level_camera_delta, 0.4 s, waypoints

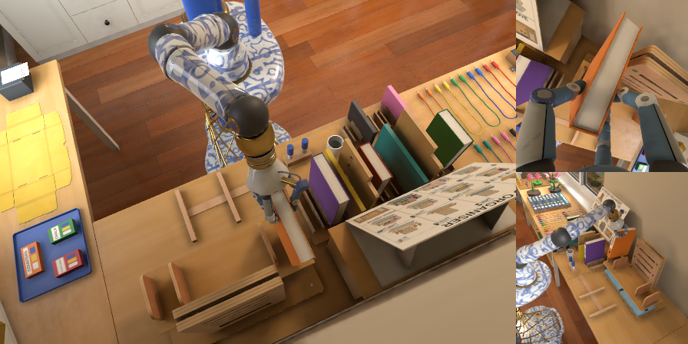R -19 742 245, 17 88 -44, -91 -3 -41, 25, tips 0 -34 147, 9 11 142, -9 10 142. Base. Camera 1129, -8 90 42, 100 9 0

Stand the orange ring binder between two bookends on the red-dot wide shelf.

R506536499499500500485t500530487i503482496m497483496 B500500500
